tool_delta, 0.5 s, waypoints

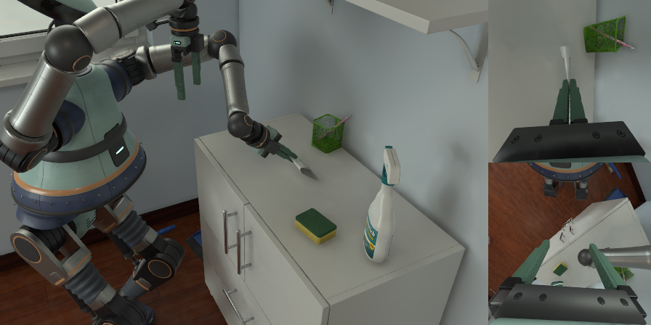R -140 504 1079, 0 100 0, 33 0 94, 80. L 136 787 1190, 67 67 33, 60 -74 28, 2. Camera 846, 0 56 83, 100 1 0

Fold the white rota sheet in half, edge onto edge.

R500500500 L499480517483500500520
